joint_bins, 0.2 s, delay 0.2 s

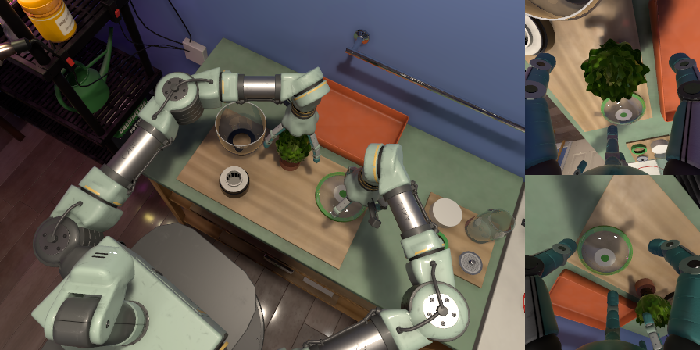R joints 104 33 -98 89 -113 108 95, 544 -181 176, 0 0 -100, -26 97 0, 99, tips 0 -58 147, 50 29 147, -49 29 147. L joints 99 9 -93 62 -119 113 36, 598 42 173, 0 0 -100, 94 35 0, 142, tips 0 82 147, 71 -41 147, -71 -41 147. Torso joints 276. Base. Camera 148 -160 1070, 31 21 -92, 62 -79 3

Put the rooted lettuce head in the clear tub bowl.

128 128 128 128 128 128 128 178 128 128 128 128 128 128 128 128 128 127 128 128 128 128 127 128 255 128 126 128 126 129 128 130 129 128 128 128 128 128
